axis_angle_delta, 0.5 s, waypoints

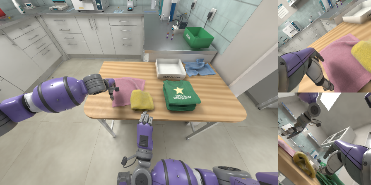R 348 -35 873, 87 -26 -43, 46 9 88, 17, tips 15 24 125, 16 70 125, 6 43 75, -10 40 66. L 528 161 850, 4 0 -100, -100 -2 -4, 56, tips 15 1 125, 15 -96 126, 6 -43 74, -10 -40 66. Base. Head 0 52. Camera 161 0 1309, 62 0 -78, 0 -100 0

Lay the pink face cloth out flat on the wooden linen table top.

right position: 0.0 0.0 0.0; gripper: 1.7; thumb: 0.0 0.0 0.0; index: 0.0 0.0 0.0; middle: -0.1 0.0 0.0; ring: 0.0 0.0 0.0
left position: 0.2 -0.7 -3.0; rotation: 0.00 0.37 0.93 7.1; gripper: 6.9; thumb: 0.0 0.9 -0.1; index: 0.0 -0.8 -0.2; middle: 0.0 0.0 0.0; ring: 0.0 0.0 0.0
base: 0.0 0.0 0.0
